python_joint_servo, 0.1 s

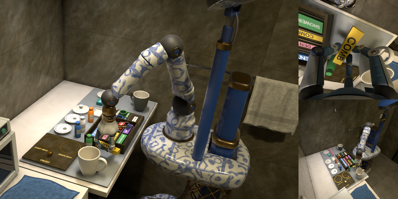R joints -63 20 -24 123 12 40 -49, 338 248 906, 1 0 -100, 17 99 0, 26, tips 0 -28 147, 13 11 144, -13 11 144. Torso joints 516. Base. Camera -69 1313 1798, 19 -85 -48, -95 -28 11
arm.servo_j([-1.093, 0.341, -0.412, 2.142, 0.201, 0.693, -0.855])
arm.gripper.move(0.026)
arm.move_thumb(0.000, -0.028, 0.147)
arm.move_index(0.013, 0.011, 0.144)
arm.move_middle(-0.013, 0.011, 0.144)
torso.move(0.516)
base.move(0.000, 0.000, 0.000)

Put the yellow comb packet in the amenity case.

arm.servo_j([-1.135, 0.276, -0.505, 2.125, 0.139, 0.808, -0.612])
arm.gripper.move(0.011)
arm.move_thumb(0.000, -0.017, 0.143)
arm.move_index(0.011, 0.006, 0.143)
arm.move_middle(-0.012, 0.006, 0.142)
